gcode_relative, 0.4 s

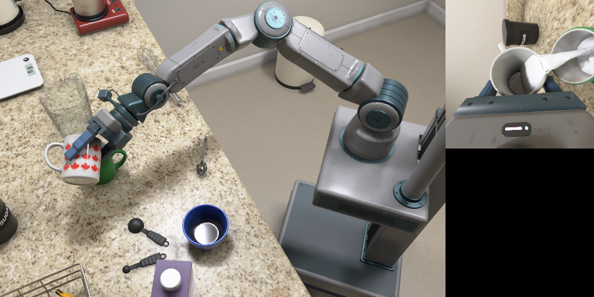R 700 469 155, 43 83 -34, -5 -36 -93, 82. Camera 212 889 921, 20 -58 -79, -94 -33 0

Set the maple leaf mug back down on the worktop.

G91 G1 X-1.2 Y2.9 Z-1.5 A-14.6 B-5.2 C1.0 S71.6
